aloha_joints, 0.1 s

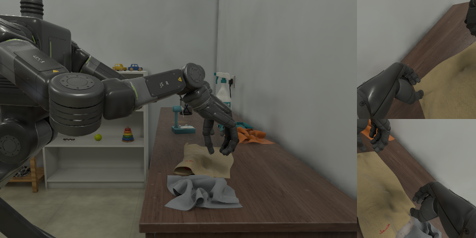R joints 64 39 -63 93 46 -70 40, 578 -182 874, -2 0 -100, 99 16 -2, 18, tips 15 29 124, 21 62 125, 4 63 125, -12 64 121, -27 66 109. L joints 58 9 -45 74 27 -78 26, 620 39 873, -3 1 -100, -97 24 3, 21, tips 15 -26 124, 21 -62 125, 4 -63 125, -13 -64 122, -28 -66 109. Torso joints 277. Base. Camera 429 -964 1108, 5 98 -18, 100 -4 1
[1.015, 0.158, -0.777, 1.294, 0.472, -1.368, 0.460, 0.22, 0.015, -0.026, 0.124, 0.021, -0.062, 0.125, 0.004, -0.063, 0.125, -0.013, -0.064, 0.122, -0.028, -0.066, 0.109, 1.118, 0.688, -1.092, 1.627, 0.804, -1.229, 0.691, 0.19, 0.015, 0.029, 0.124, 0.021, 0.062, 0.125, 0.004, 0.063, 0.125, -0.012, 0.064, 0.121, -0.027, 0.066, 0.109, 0.277, 0.000, 0.000, 0.000]

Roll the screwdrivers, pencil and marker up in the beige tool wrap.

[1.007, 0.141, -0.785, 1.254, 0.453, -1.307, 0.453, 0.15, 0.015, -0.034, 0.122, 0.021, -0.060, 0.124, 0.004, -0.062, 0.124, -0.013, -0.064, 0.122, -0.028, -0.066, 0.109, 1.094, 0.686, -1.097, 1.627, 0.769, -1.196, 0.705, 0.12, 0.015, 0.030, 0.124, 0.020, 0.062, 0.125, 0.003, 0.063, 0.125, -0.012, 0.064, 0.122, -0.027, 0.066, 0.109, 0.277, 0.000, 0.000, 0.000]
